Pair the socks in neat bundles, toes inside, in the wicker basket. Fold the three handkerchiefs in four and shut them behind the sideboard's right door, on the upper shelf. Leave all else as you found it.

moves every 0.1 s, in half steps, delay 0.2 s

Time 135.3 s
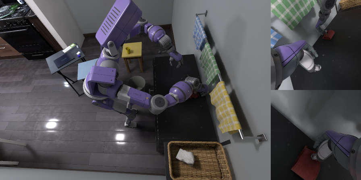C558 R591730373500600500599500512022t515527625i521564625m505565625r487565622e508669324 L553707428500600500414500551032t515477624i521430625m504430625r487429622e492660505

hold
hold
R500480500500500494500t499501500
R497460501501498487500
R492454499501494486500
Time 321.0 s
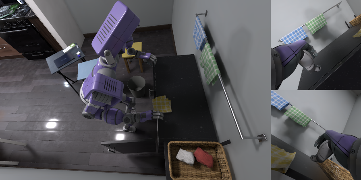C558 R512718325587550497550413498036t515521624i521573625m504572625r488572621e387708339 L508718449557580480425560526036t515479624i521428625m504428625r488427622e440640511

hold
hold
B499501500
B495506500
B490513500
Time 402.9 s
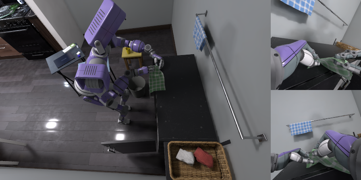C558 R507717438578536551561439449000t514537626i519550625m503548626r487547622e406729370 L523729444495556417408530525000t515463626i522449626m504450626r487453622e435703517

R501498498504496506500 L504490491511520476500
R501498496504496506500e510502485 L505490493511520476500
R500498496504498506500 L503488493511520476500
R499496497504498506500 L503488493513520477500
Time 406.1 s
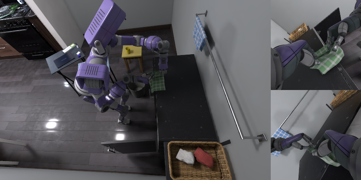C558 R505715415577507564562514423000t513537625i519549625m503549627r487547622e399727357 L525716417500600502504498600000t517460625i519447626m504452625r487453622e481687492

R495514468525504512500e480494490 L500512468520498499500
R493516467526506510500e481494488 L498512467520500499500
R493516469528506511500 L498512467520500499500
R494514472524504511500 L499510470518498498500
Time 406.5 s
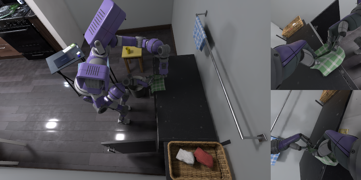C558 R505718408579501561557534425000t513537625i519549625m503549627r487547622e395726355 L524719410500599517504483598000t517460625i519447626m504452625r487453622e486685483

R496508483514502508500 L499508480
R497504492 L501502492503500499500
hold
hold
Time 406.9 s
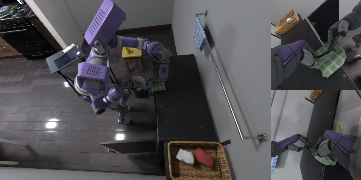C558 R504719404580498559554545429000t513537625i519549625m503549627r487547622e393726353 L524720406501597525504475597000t517460625i519447626m504452625r487453622e488683477

R497500501
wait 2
R498512489511502504500 L500510489506498500500
R496522477522506509500 L500520478513498501500
R494526472525506512500 L500524472513500499500
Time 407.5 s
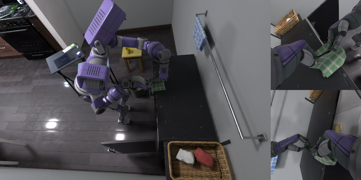C558 R504720403581497559552548430000t513537625i519549625m503549627r487547622e393725353 L524721406501596527504473596000t517460625i519447626m504452625r487453622e489683476

R495524474525506512500 L500524472513500499500
R495526474525506512500e475492510 L499522474515500499500
R495526474526506510500 L499522474515500499500
R496520481519504507500 L501520481510498497500
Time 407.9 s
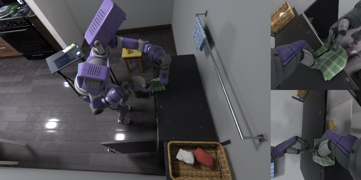C558 R504725397584494554544565438000t513537625i519549625m503548626r487547622e389724353 L524725400501593538504462593000t517460625i519447626m504452625r487453622e490682467

R498518489511504504500 L500518489505498498500
R498516495506502502500 L500516496504500500500
R498514495506502502500 L500514496
R497510497
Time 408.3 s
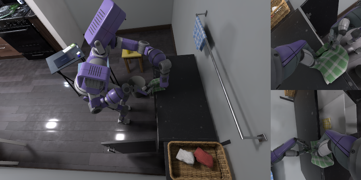C558 R504729394586492551540572444000t513537625i519549625m503548626r487547622e386723354 L524729398502590543503457590000t517460625i519447626m504452625r487453622e490682462

L501504498500500500500
hold
hold
Rt504526490
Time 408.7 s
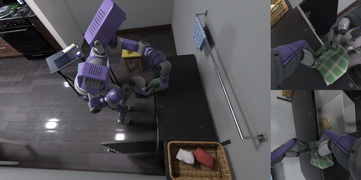C558 R504730394586491550539574445000t513537625i519549625m503548626r487547622e386723355 L524730398502590544504456590000t517460625i519447626m504452625r487453622e490682461

Rt503517493i501493497m501499497r500506500 Lt500486494i501510496m500499499r500494500
Rt502500497i502508500m501513500r500511500 Lt499503498i502493500m500488500r500489500
Rt502488499i502517501m501518499r500517500 Lt498515500i501486500m500482501r500483500
Rt501484500i501519500r501513500 Lt497517500i500482500m500485500r501488500
Rm500512500r500510500 Li500489499m500490500r500490500
Rt500495500i500505499m500512501r500507500 Lt500505500i500497499r500493500
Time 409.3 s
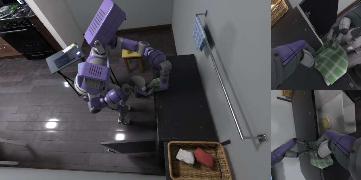C558 R503730394586491550539574445019t515529624i521565626m504561624r488563622e386723354 L524730398502590544503456590021t515471624i521434626m504436625r487437622e490682461

Ri500501500m500512502
Rm500513502
Rt500501500m499513503
Rm499514503
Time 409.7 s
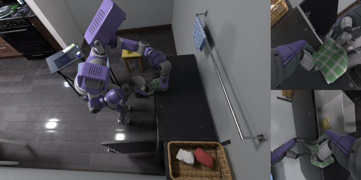C558 R503729394586491550539574445028t515524624i521570625m504565623r487570622e385723354 L524730398502590544503456590030t515476624i521431625m504431625r487430622e490682461

Rm499514503
Rm499515504
Rm499516504
Rm499516504
Rm499516503
Rm499516503
Rm499517503
hold
Rm499518503 L503500499
L503502497
Rm499518503
Rm499519503
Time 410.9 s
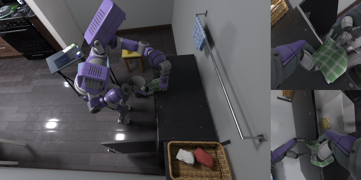C558 R503729394586492550539574445029t515525624i521570626m504567625r487570622e385723354 L524730398502590544503456590030t515476624i521431625m504431625r487430622e490682461

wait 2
Rm499519502 L503502499
L503506499
Rm499520502 L503508499
L503506499
L501504498
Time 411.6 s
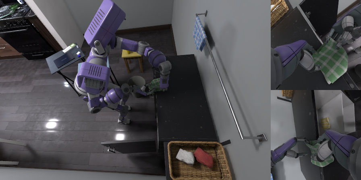C558 R503729394586492550539574445029t515525624i521570626m504568625r487570622e385723354 L524731397502590544503456590030t515476624i521431625m504431625r487430622e490683461

hold
L503502499
hold
Rm499519502
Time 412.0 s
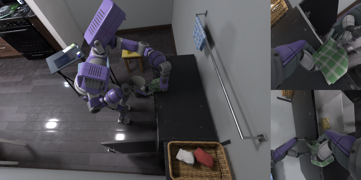C558 R502729394586492550539574445030t515525624i521570626m504569625r487570622e385723354 L524731397502590544503456590030t515476624i521431625m504431625r487430622e490683460

R510504491499498497500
R510502485
R511500476495498496500m500516502
R510498468493498495500e495496490
